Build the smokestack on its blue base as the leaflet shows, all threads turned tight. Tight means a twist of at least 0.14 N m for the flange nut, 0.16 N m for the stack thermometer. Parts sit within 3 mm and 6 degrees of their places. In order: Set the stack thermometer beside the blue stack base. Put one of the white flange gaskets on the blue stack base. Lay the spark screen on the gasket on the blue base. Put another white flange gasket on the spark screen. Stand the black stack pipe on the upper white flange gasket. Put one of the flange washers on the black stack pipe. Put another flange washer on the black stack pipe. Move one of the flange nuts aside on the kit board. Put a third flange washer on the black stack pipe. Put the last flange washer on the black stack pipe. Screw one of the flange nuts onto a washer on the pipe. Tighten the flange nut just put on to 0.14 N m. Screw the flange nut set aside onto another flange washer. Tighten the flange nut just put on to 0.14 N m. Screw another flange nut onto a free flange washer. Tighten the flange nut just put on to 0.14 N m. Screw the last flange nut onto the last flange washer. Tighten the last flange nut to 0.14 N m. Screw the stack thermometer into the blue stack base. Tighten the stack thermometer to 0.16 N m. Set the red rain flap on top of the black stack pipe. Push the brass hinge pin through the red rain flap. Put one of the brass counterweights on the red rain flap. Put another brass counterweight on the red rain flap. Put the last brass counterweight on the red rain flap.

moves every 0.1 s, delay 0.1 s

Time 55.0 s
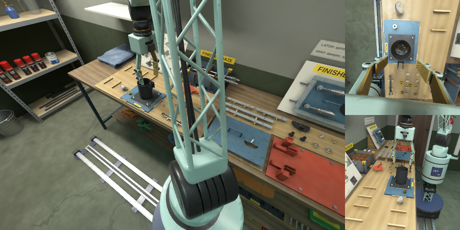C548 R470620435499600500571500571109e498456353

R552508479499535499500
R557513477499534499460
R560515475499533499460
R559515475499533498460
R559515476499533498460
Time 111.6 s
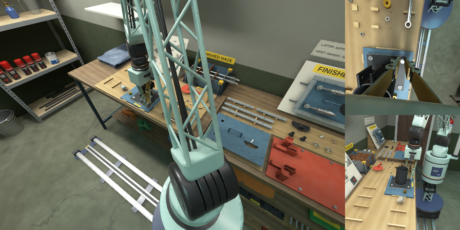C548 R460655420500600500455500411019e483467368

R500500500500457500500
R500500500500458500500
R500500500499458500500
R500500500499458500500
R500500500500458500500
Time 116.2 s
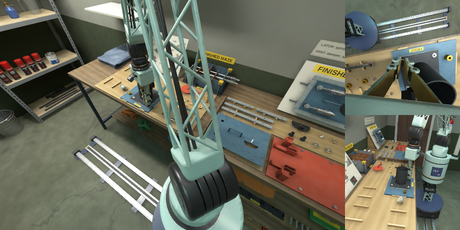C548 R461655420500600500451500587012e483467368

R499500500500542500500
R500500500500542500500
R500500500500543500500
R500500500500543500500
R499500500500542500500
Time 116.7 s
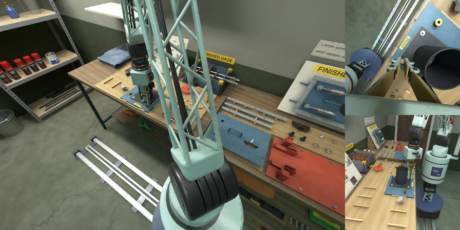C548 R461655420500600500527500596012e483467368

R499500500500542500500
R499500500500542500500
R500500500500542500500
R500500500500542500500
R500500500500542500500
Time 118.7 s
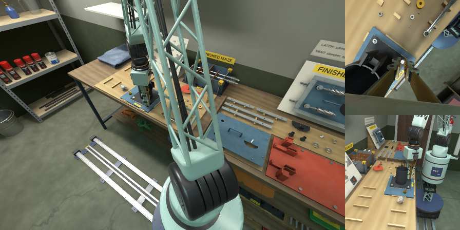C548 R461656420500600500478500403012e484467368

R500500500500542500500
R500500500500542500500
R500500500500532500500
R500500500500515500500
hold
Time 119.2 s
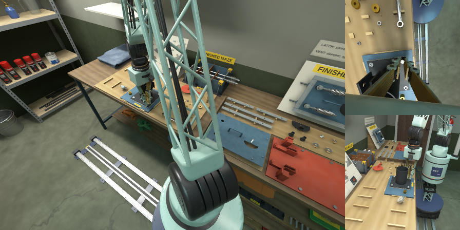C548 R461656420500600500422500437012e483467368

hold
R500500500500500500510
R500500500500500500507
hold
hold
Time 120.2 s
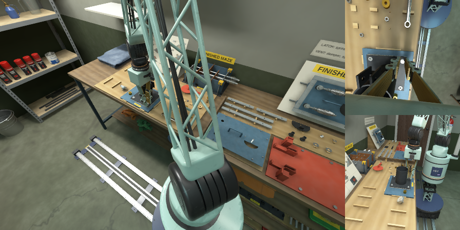C548 R461656420500600500453500412019e483467368

R500500500500458500500
R500500500500458500500
R500500500500457500500
R500500500500458500500
R500500500500458500500
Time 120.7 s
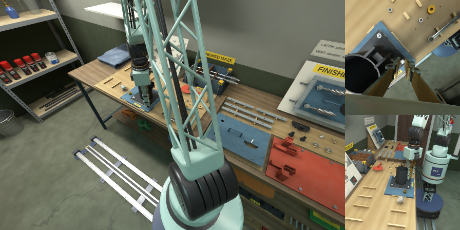C548 R460656420500600500528500404019e483467368

R500500500500458500500
R500500500500458500500
R500500500500458500500
R500500500500457500500
R500500500500458500500
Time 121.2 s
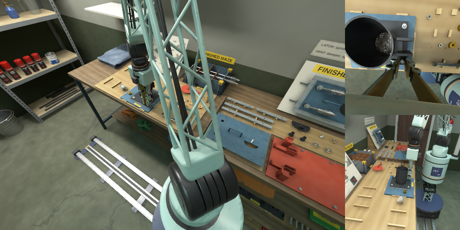C548 R460656420500600500587500451019e484467368

R500500500500458500500
R500500500500458500500
R500500500500458500500
R500500500500458500500
R500500500500458500500
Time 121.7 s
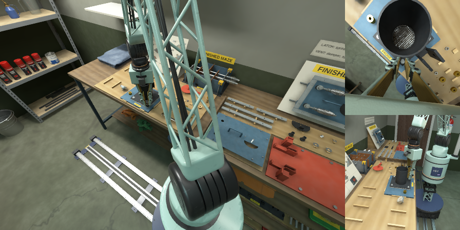C548 R460656420500600500597500526019e484467368

R500500500500457500500
R500500500500457500500
R500500500500458500500
R500500500500458500500
R500500500500458500500
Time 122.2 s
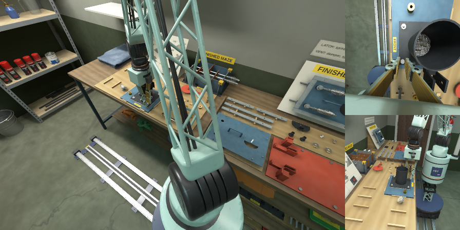C548 R460656420500600500551500586019e484467368

R500500500500458500500
R500500500500458500500
R500500500500458500500
R500500500500458500500
R500500500500458500500
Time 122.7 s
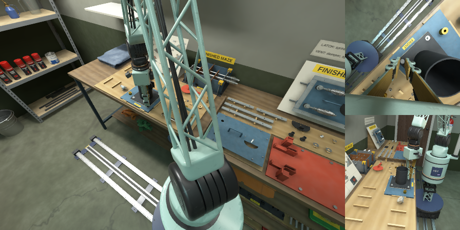C548 R460656420500600500476500597019e483468368

R500500500500458500500
R500500500500458500500
R500500500500458500500
R500500500500458501500
R500500500500464501500
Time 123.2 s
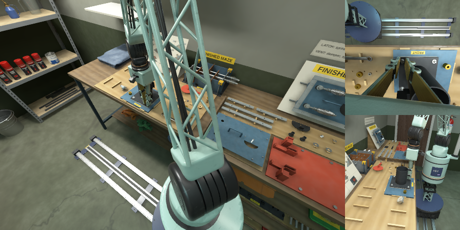C548 R460656420500600500415500553019e483467368

R500500500500480500500
hold
hold
R500500500500500500481
hold
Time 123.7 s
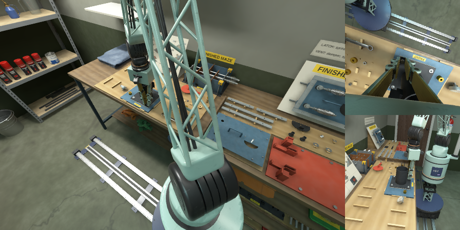C548 R460656420500600500407500537019e483468368

hold
hold
hold
hold
R500500500500507500500
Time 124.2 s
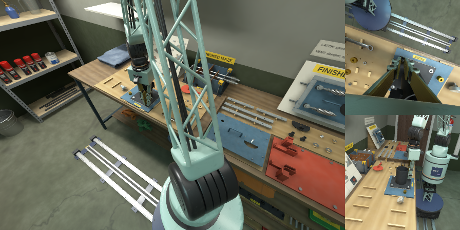C548 R460656419500600500407500537012e483468368

R500500500500522500500
R500500500500536500500
R500500500500542500500
R500500500500542500500
R500500500500542500500
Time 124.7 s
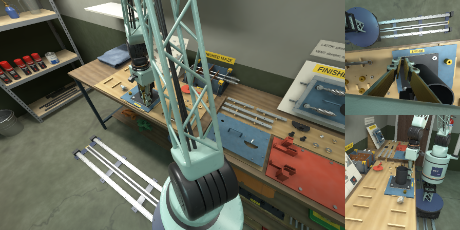C548 R460656419500600500444500583012e483468368

R500500500500542500500
R500500500500542500500
R500500500500542500500
R500500500500542500500
R500500500500542499500
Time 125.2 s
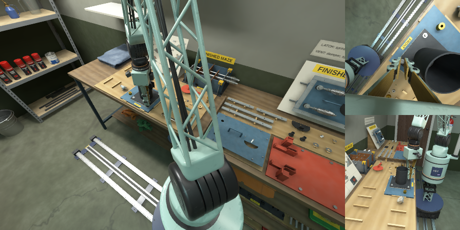C548 R460656420500600500518500598012e484467368

R500500500500542499500
R500500500500542500500
R500500500500542501500
R500500500500542500500
R500500500500542500500
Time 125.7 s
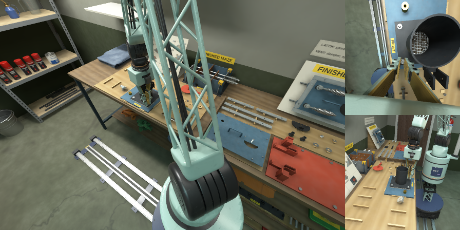C548 R461656420500600500581500558012e483468368

R500500500500542500500
R500500500500542500500
R500500500500542500500
R500500500500542500500
R500500500500543500500
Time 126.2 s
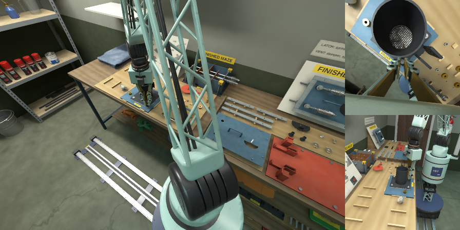C548 R461656420500600500600500493012e483468368

R500500500500543500500
R500500500500542500500
R500500500500542500500
R500500500501542500500
R499500500501542500500
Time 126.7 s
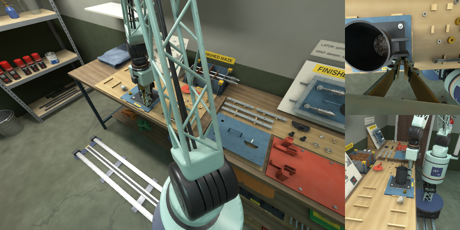C548 R461656420500600500560500420012e483468368

R499500500500542500500
R499500500500542501500
R500500500500542501500
R500500500500542500500
R499500500500542500500
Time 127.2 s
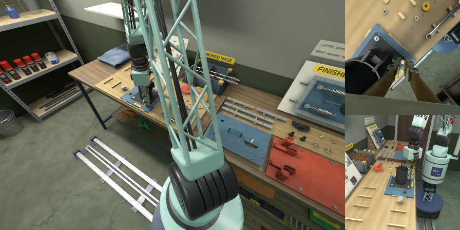C548 R461656420500600500495500400012e483468368

R499500500500542500500
R499500500500542500500
R499500500500542500500
R499500500500533500500
R499500500500516500500
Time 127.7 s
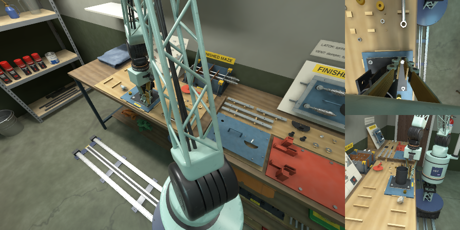C548 R461656419500600500425500434012e483468368

R500500500500504500500
hold
hold
R499500500500500500510
R499500500500500500507
hold
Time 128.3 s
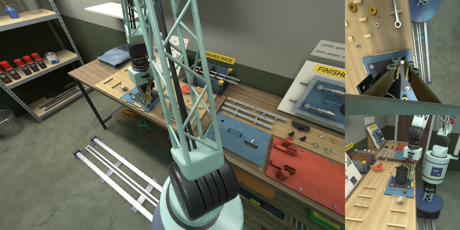C548 R460656419500600500422500437016e483468368

hold
R500500500500490500500
R500500500500474500500
R500500500500462500500
R500500500500458500500
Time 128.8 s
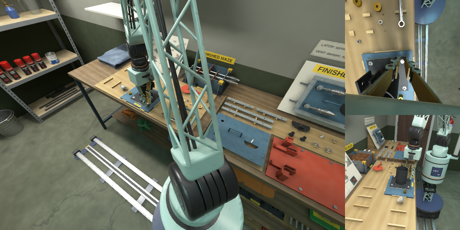C548 R460656420500600500439500420019e483468368

R500500500500457500500
R500500500500458500500
R500500500500458500500
R500500500500458500500
R500500500500457500500
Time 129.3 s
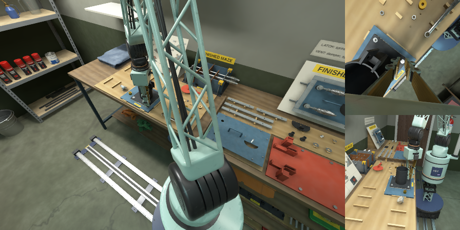C548 R460656420500600500512500401019e483468368

R500500500500458500500
R501500500500458500500
R501500500500458500500
R500500500500458500500
R499500500500458500500
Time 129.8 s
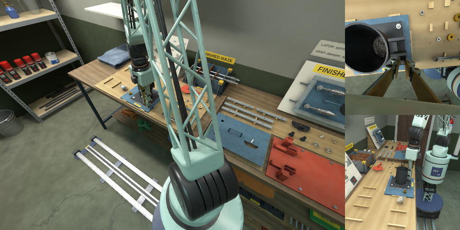C548 R461656420500600500578500438019e483467368

R500500500500458500500
R500500500500458500500
R500500500500458500500
R500500500500457500500
R500500500500457500500
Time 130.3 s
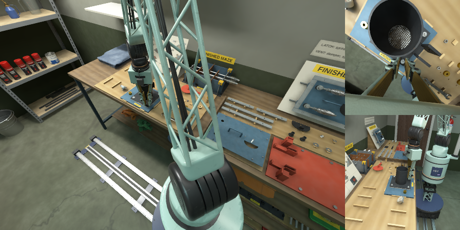C548 R460656419500600500599500510019e483467368

R500500500500458500500
R500500500500458500500
R500500500500458500500
R500500500500458500500
R500500500500458500500
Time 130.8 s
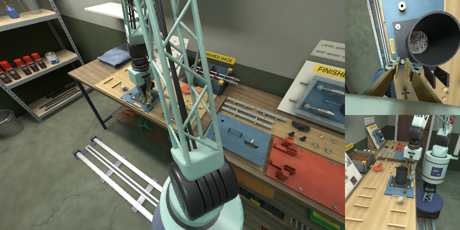C548 R460656419500600500564500577019e483468368

R500500500500458500500
R500500500500458500500
R500500500500458500500
R500500500500458500500
R500500500500458500500
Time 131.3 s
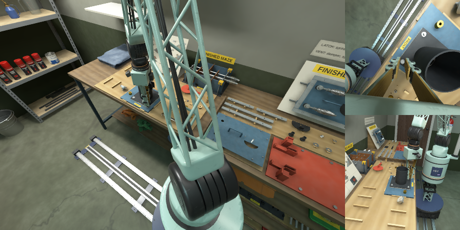C548 R460656419500600500500500600019e483468368

R500500500500457500500
R500500500500458500500
R500500500500458500500
R500500500500458500500
R500500500500458500500
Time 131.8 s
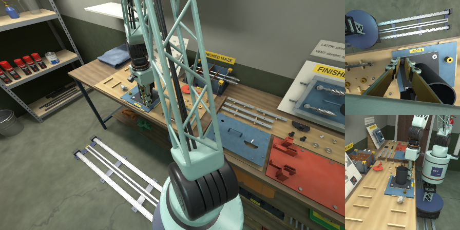C548 R460656419500600500424500565019e483468368

R500500500500470500500
R500500500500487500500
hold
R500500500500500500481
hold
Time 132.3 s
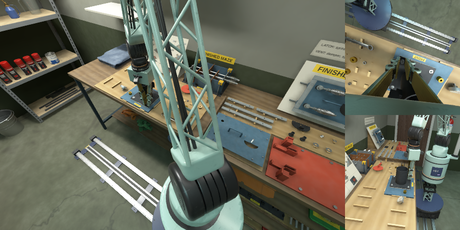C548 R460656419500600500407500536019e483468368

hold
hold
hold
hold
hold
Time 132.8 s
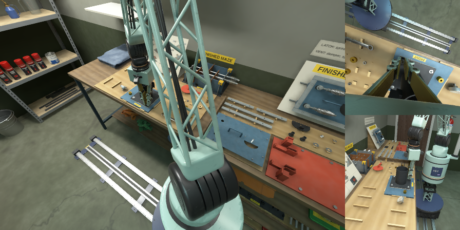C548 R460656419500600500407500536012e483468368

R500500500501513500500
R500500500501529500500
R500500501500540500500
R500500501500542500500
R500500500500542500500
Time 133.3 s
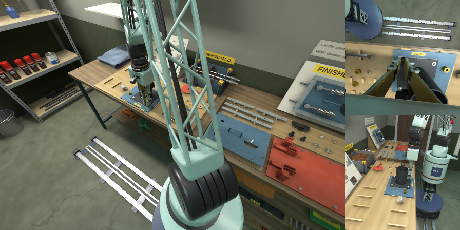C548 R460656419500600500430500571012e483468368

R500500500500542500500
R500500500500542500500
R500500500500542500500
R500500500500543500500
R500500500500542500500
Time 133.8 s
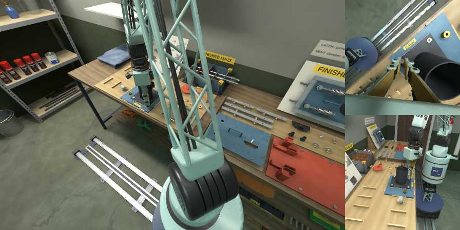C548 R460656420500600500492500600012e483468369

R500500500500542500500
R500500500500542500500
R500500500500542500500
R500500500500542500500
R500500500500542500500
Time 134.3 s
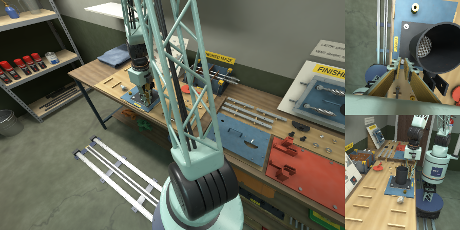C548 R460656420500600500569500572012e483468369

R500500500500542500500
R500500500500542500500
R500500500500542500500
R500500500500543500500
R500500500500543500500
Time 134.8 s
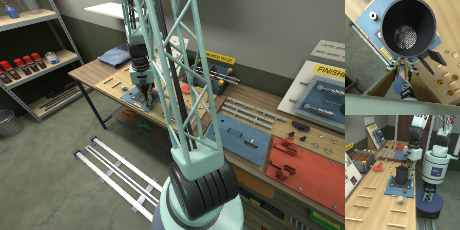C548 R461656420500600500600500503012e483468369

R500500500500542500500
R499500500500542499500
R499500500500542500500
R499500500500542500500
R500500500500542501500
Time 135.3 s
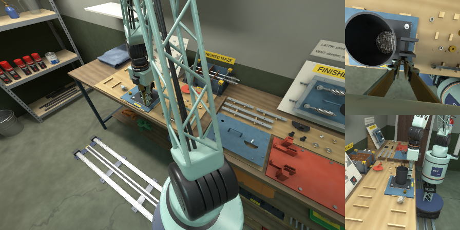C548 R461656420500600500573500432012e483468368

R499500500500542500500
R499500500500542500500
R499500500500542500500
R499500500500542501500
R499500500500542500500
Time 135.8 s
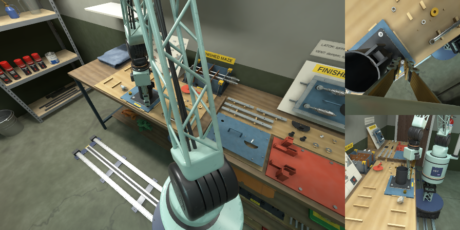C548 R461656420500600500505500400012e483468369

R499500500500542500500
R499500500500542500500
R499500500501542501500
R499500500501540500500
R499500500500527500500
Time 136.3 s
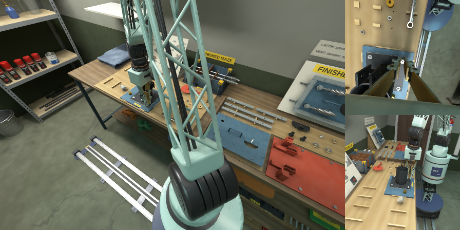C548 R461656419500600500434500425012e483468368

hold
hold
hold
R500500500500500501510
R500500500500500501507
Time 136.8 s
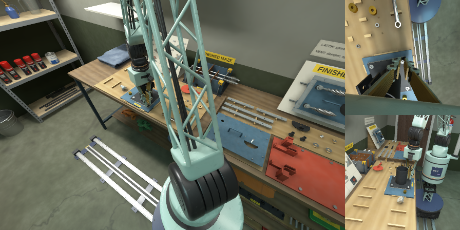C548 R461656419500600500422500437012e483468369

hold
hold
R500500500500492500500
R500500500500476500500
R500500500500463500500
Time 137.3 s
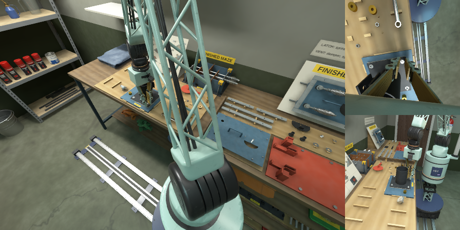C548 R461656419500600500425500434019e483468369

R500500500500457500500
R500500500500457500500
R500500500500457500500
R500500500500458500500
R500500500500458500500
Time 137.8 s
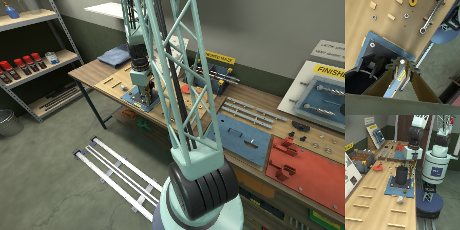C548 R461656419500600500488500401019e483468369

R500500500500458500500
R500500500500458500500
R500500500500458500500
R500500500500458500500
R500500500500457500500
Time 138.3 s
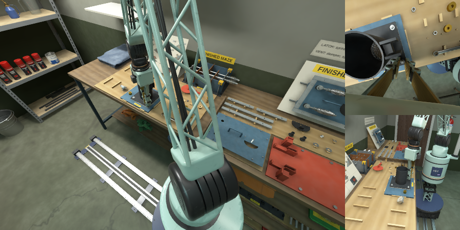C548 R461656420500600500567500425019e483468369

R500500500500457500500
R500500500500458500500
R500500500500458500500
R500500500500458500500
R500500500500458500500
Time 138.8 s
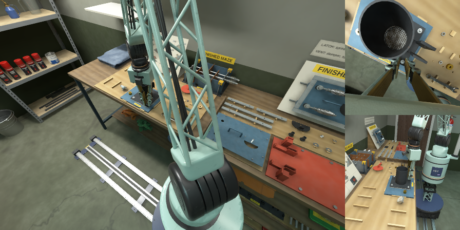C548 R461656420500600500600500494019e483468368

R500500500500458500500
R500500500500458500500
R500500500500458500500
R500500500500458500500
R500500500500458500500
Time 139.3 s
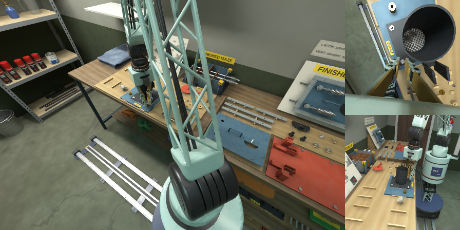C548 R460656420500600500576500565019e483468368

R500500500500458500500
R500500500500458500500
R500500500500457500500
R500500500500457500500
R500500500500458500500
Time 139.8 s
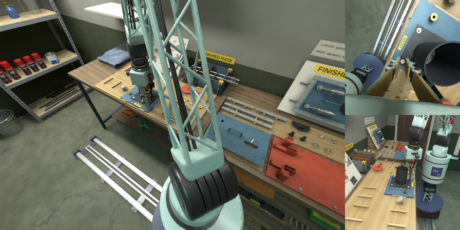C548 R460656419500600500508500600019e483468368

R500500500500458500500
R500500500500458500500
R500500500500458500500
R500500500500458500500
R500500500500458500500
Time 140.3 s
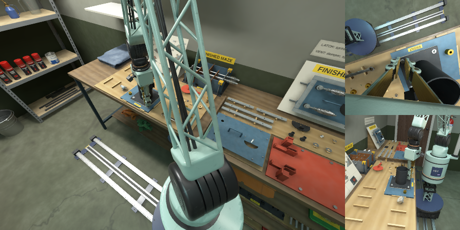C548 R460656420500600500436500577019e483468369

R500500500500458500500
R500500500500469500500
R500500500500485500500
hold
R500500500500500500481
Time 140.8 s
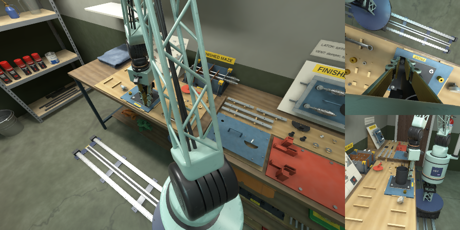C548 R460656420500600500406500535019e483468369

hold
hold
hold
hold
hold
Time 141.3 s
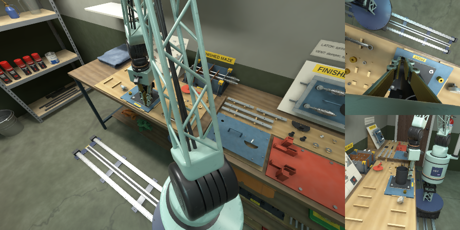C548 R461656419500600500406500535012e483468369

hold
R500500500500511500500
R500500500500528500500
R500500500500539500500
R500500500500542500500
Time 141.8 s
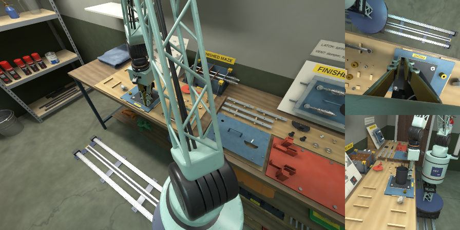C548 R461656419500600500419500558012e483468369

R500500500500542500500
R500500500500542500500
R500500500500542500500
R500500500500542500500
R500500500500542500500
